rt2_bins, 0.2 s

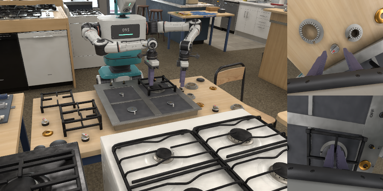R 453 75 896, 0 -1 -100, -100 -2 0, 8. L 445 306 864, 0 0 -100, 93 -38 0, 58. Base. Camera 1798 -459 1529, -84 30 -45, 33 94 2

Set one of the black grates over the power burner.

0 127 127 125 129 128 128 255 127 128 117 128 128 128 139 128 128 128
